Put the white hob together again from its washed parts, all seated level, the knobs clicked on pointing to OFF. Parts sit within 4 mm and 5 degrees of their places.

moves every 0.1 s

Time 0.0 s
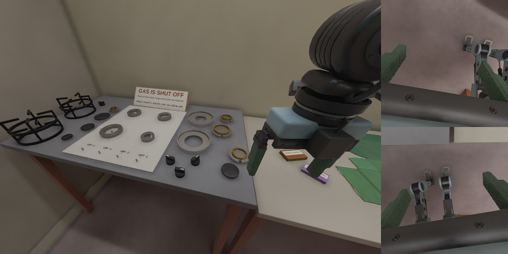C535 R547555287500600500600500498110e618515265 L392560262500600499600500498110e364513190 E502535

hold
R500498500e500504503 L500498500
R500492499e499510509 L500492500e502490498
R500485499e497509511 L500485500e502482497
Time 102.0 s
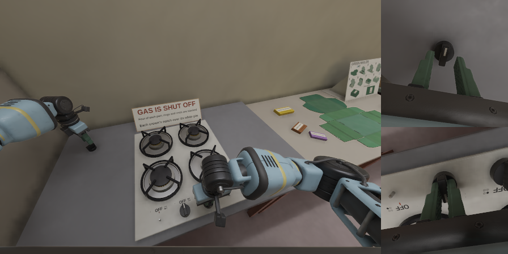C544 R518631286500600500405500469011e594582286 L373625351501600500589499454031e380555276 E500544

R500499500
R500498500
R500497500
hold
hold
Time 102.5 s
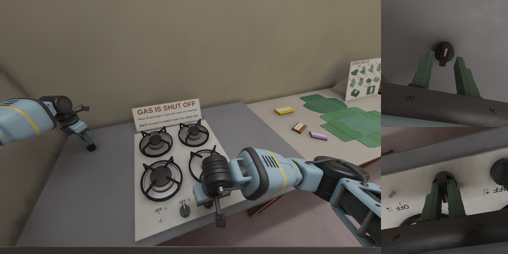C544 R518631286500600500405499469011e595582286 L373625351501600500589500454031e380554275 E500544

R500500500
hold
hold
hold
R500500500500500500516
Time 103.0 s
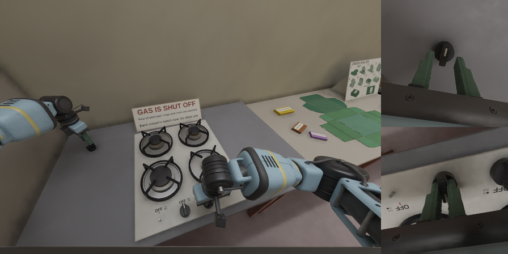C544 R518631286500600499405499469011e594582286 L373625351501600500589500454031e380555276 E500544

hold
hold
hold
R500498500
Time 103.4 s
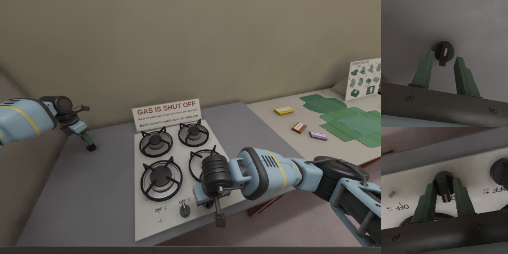C544 R518631286500600500405500469027e594582286 L373625351501600500589500454031e380555276 E500544

R500490500
R504482501500497500504
R517480505500487500500
R531483509500476500500
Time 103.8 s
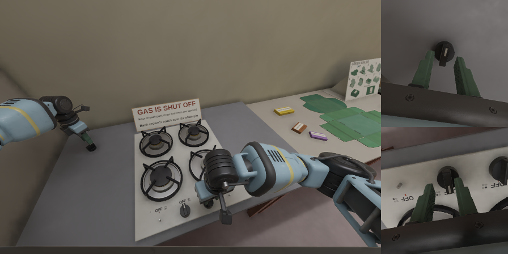C544 R522625287500600500408500461031e598578287 L373625351501600500589499454031e380555276 E500544

R541490512500471500500
R544496512500469500500
R545499512500468500500
R545500513500468500500
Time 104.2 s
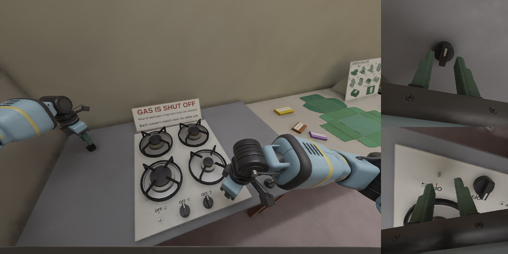C544 R540622292500600500435500424031e615570279 L373625351501600500589499454031e380555276 E500544

R545501514500469500500
R545501513500469500500
R546500513500468499500
R546500513500468499500
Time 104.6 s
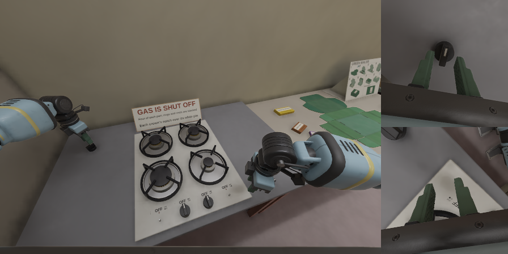C544 R560622298500600500477500403031e630563267 L373625351501600500589499454031e380555276 E500544

R545501513500468500500
R544501513500469500500
R539500511500472500500
R532500509500477500500
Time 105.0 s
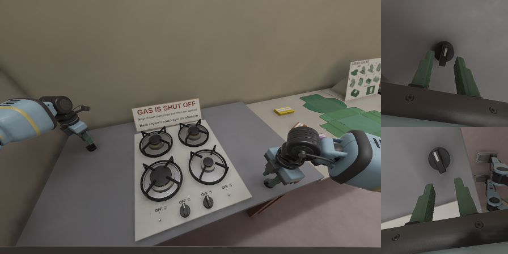C544 R579622304500600500522500402031e638558256 L373625351501600500589500454031e380555276 E500544

R520500506500486499500
R510500503
R503500501500499500500
hold
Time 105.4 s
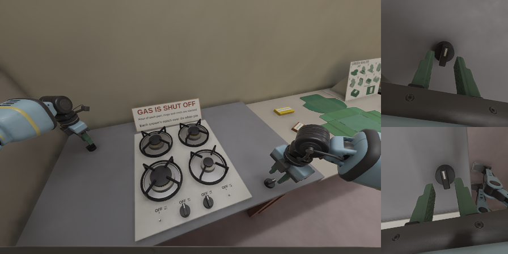C544 R585622305500600500534500406031e639557253 L373625351501600500589499454031e380555276 E500544

hold
R500500500
hold
R499506500e500498502 L500504498
R498514499 L499511495
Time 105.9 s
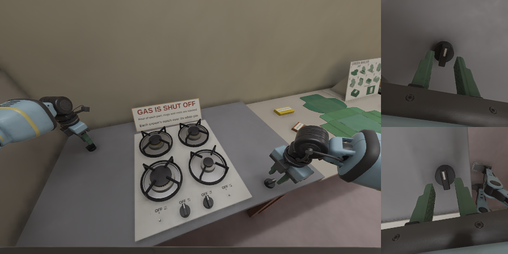C544 R584624305500600500534500406031e639556253 L373626350501600500589499454031e380554275 E500544

R499520499 L498517495
R499523499500501500500 L499519498500500501500
R499520499 L500517499
R500512500500500500469 L500510500500500500469
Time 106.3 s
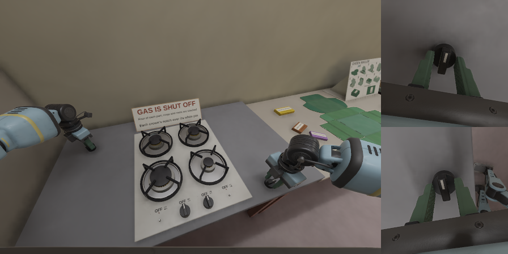C544 R584632304500600500533500406031e638559254 L373633349500600500589500454030e380558275 E500544

R500504500 L499503500500500500500
L500501500
hold
hold
R500497500500499500500 L501496500
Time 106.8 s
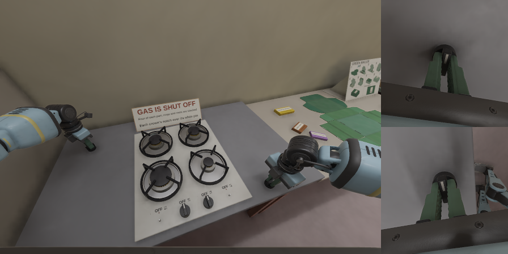C544 R584633305500600500533500406011e638560254 L373633349500600500589500454011e380559275 E500544

R500492500500497500500 L503487500500499500500
R496486499500490500500 L515479499500496500500
R490484497500481500500 L532477498500493500500
R484486496500476500500 L547480497500492500500e497487499
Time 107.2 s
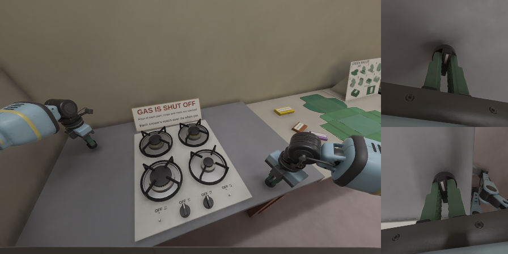C544 R583628304500600500544500410011e638558255 L377627349500600500591500458011e378555273 E500544

R480489495500475500500 L556485497500491499500e501489502
R478492495500475500500 L560489495499490499500
R478495494500475500500 L561492491499490500500
R478495494500475500500 L559491485500490500500
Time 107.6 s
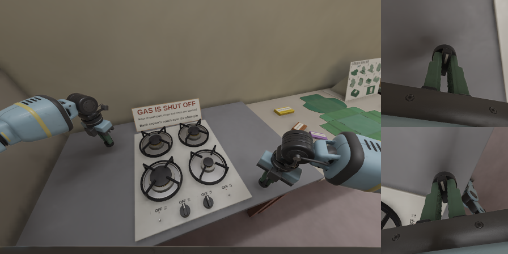C544 R573624302500600500577500437011e635559260 L405621347499600500596501472011e380552275 E500544

R478497494500475500500 L556493476500490499500e502496503
R477498494500475500500 L551493468500490499500
R477498494500475499500 L545494459499490499500
R477498494500475500500 L539495453499490499500
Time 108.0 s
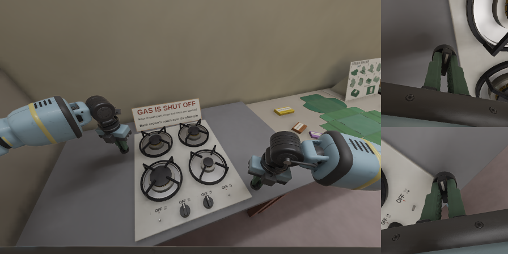C544 R563623299500600500596500471011e631560266 L428618333499600501599501487011e379551275 E500544

R477498494499475500500e487499517 L535496449499490499500
R477498494499475500500 L533497448499490500500
R477498494500475500500 L532497447499490500500e498499498
R479498495500476500500 L532497446499490499500e502498502
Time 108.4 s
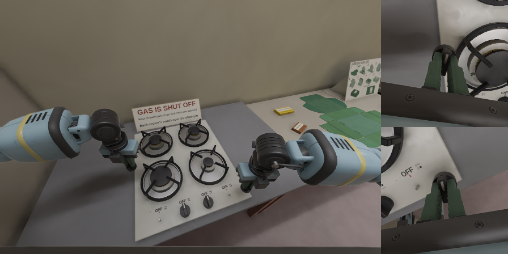C544 R553622296500600500600500509011e625560273 L443616311499600500600501502011e377551273 E500544

R481498495500479500500 L532496447499489499500
R485499496500486500500 L533496447499490500500
R491500498500494500500 L533497447499490500500
R497500499 L532501449500490500500
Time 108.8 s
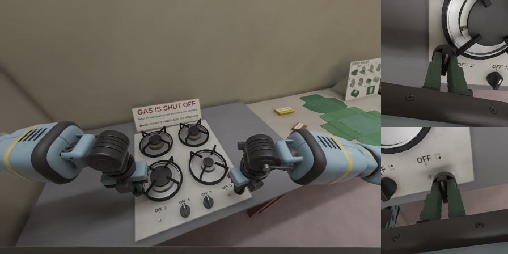C544 R546622295500600500595500531011e620561278 L458614287500600500599500517011e382552277 E500544

L531507451500490500500
L524514461499492500500e527516518
L515520475499494499500e519516510
L507518488499496499500
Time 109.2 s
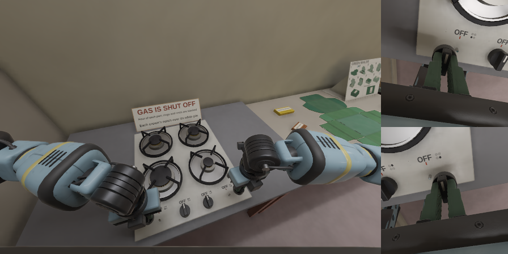C544 R546622295500600500595500531011e620561278 L468619271500600500596500529011e392559285 E500544

R499500500 L503511496
L501504500500499500500
hold
hold
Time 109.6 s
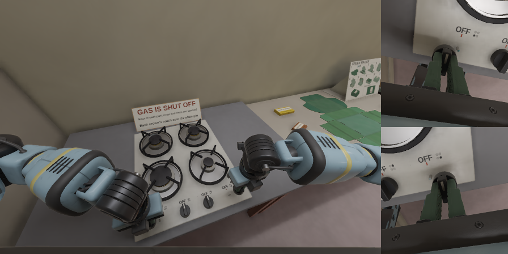C544 R546621294500600500595500530011e620561278 L469622270500600500595500531011e393561285 E500544

R492502498 L507502504
R485504495 L513504507
R485507495 L513506507501500500500
R488509496 L510508505
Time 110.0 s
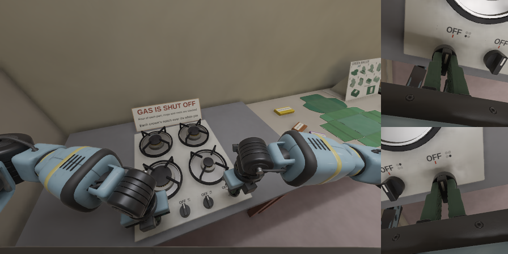C544 R541623293500600500595500531011e616563281 L473624272500600500595500531011e398563287 E500544

R493510498 L506510503
R498510500 L502509501
R500509500 L500509500
R500509500 L500509500
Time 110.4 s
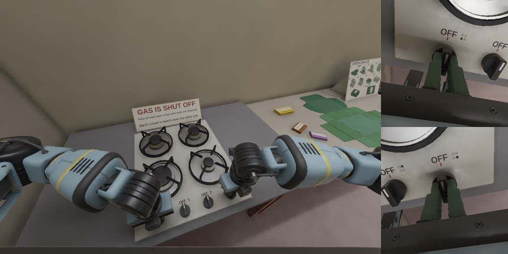C544 R539627292500600500595500530011e614565281 L475628273500600501595500531011e399566287 E500544

R500511500 L500511500
R500513500 L500513500
R500514500 L500514500
R500516500 L499515501
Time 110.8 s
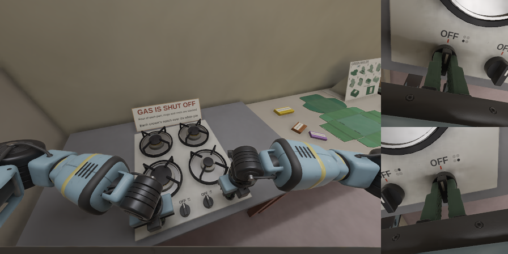C544 R539631293500600500595500530011e614567282 L475632273500600501595500531011e399568288 E500544

R501517500 L499516501
R501515499
R500510499 L499511501
R500505499 L499506501
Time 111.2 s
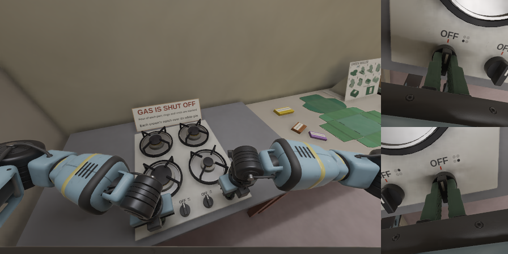C544 R539631293500600500595500530011e614567282 L475631273500600501595500531011e399568287 E500544

R500502499 L499502501
R500499499 L499499501e500495501
R500498499
hold
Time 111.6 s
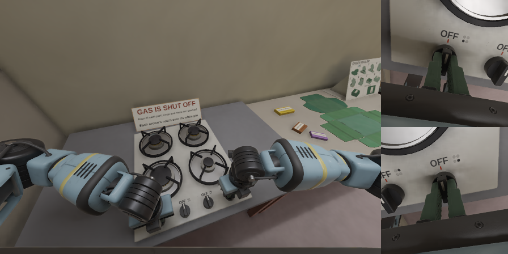C544 R539630292500600500595500530011e614567281 L475631272500600501595500531011e399567287 E500544

hold
R500500500500500500500 L500500500
hold
hold
hold
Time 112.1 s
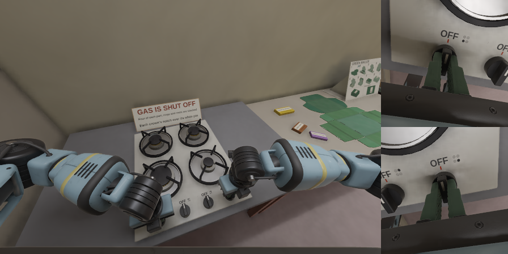C544 R539631293500600500595500530011e614567281 L475631272500600501595500531011e400567287 E500544

R500500500500500500516 L500500500500500500516
hold
hold
hold
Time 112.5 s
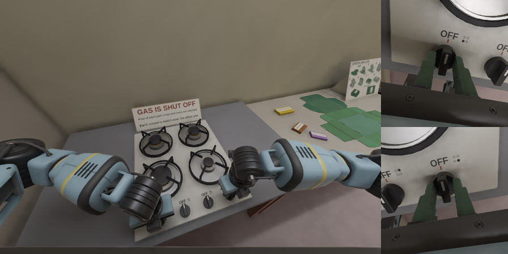C544 R539631293500600500595500530027e614567281 L475631272500600501595500531027e400567287 E500544

R500496500 L500497500
R500487499 L500489500
R505477500500500500540 L498478501499500500540
R519468502500500500540 L496464502499500500540
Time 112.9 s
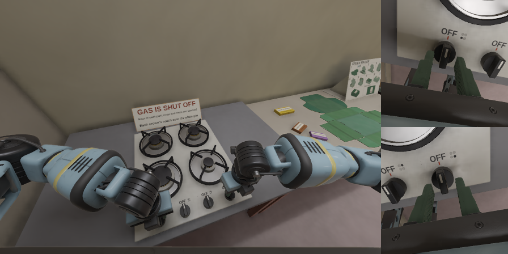C544 R540625293500600500595500530034e616564281 L475626273500600500595500531032e399564288 E500544

R532462504500500500540 L494456504499500500540
R542461505500500500540 L493454504499500500540
R544465505500500500528 L493460504500500500529e491471500
R539471504 L494472503500500500500
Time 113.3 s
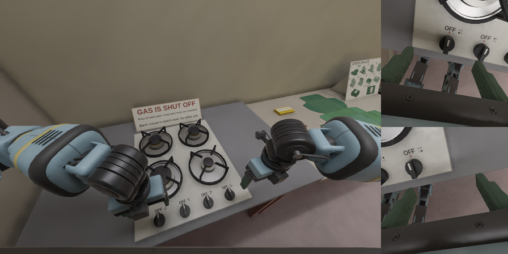C544 R559607295499600501595500530090e629554270 L471605275500600500595500531090e395552288 E500544

R529479503 L496484502
R517487503
R508495502499500499500 L500499501
hold
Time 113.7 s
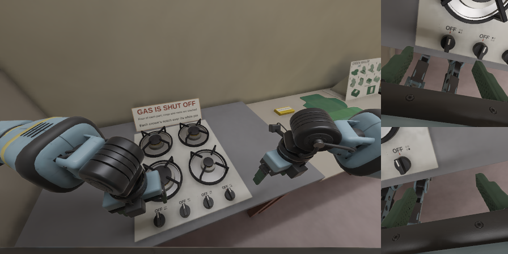C544 R566602296500600500595500531090e634550263 L471602275500600500595500531090e394549287 E500544

hold
R500500500
hold
hold
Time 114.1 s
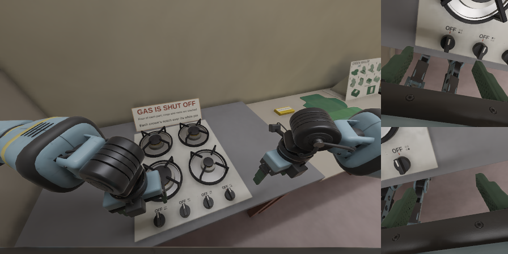C544 R566602296500600500595500530090e634550263 L471602275500600500595500531090e394549287 E500544

hold
hold
hold
hold
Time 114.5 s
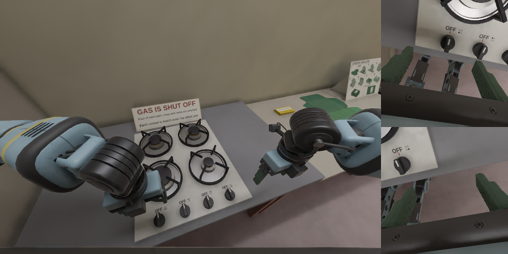C544 R566602296500600500595500530090e634550263 L471602275500600500595500531090e394549287 E500544

done
